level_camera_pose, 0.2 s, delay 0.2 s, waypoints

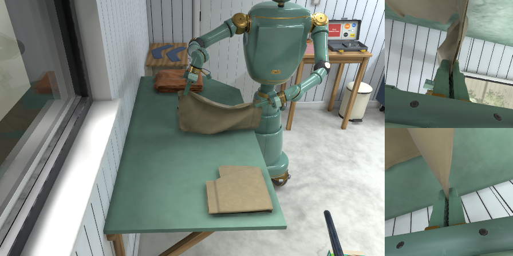R -36 785 1535, -36 92 -14, 2 -14 -99, 3. L 359 867 1546, -94 33 -2, 2 -1 -100, 3. Base. Camera 1039, 0 55 83, 100 0 0
R491696634464592486502486401003 L590717637406533498502499400003 B500500500

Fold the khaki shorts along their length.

R491696634464592487502487401003 L590717637406533497502499400000
